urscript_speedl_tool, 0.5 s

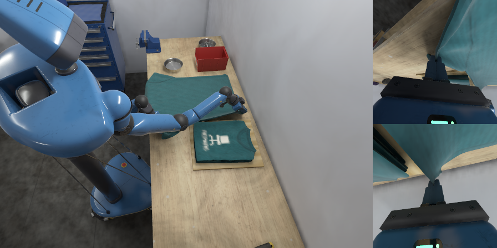R 402 1031 855, 68 73 3, -4 0 100, 2. L -129 1057 705, 42 87 -27, 55 0 84, 4. Base. Camera 1991, 2 81 58, 100 -3 0

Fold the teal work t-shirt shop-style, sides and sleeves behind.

speedl(in_tool([-0.002, 0.007, -0.005, -0.03, 0.00, -0.03]), a=5) # right
rq_move(247) # right
speedl(in_tool([-0.005, 0.028, -0.053, 0.01, -0.15, 0.01]), a=5) # left
rq_move(239) # left
set_base([0.000, 0.000, 0.000])
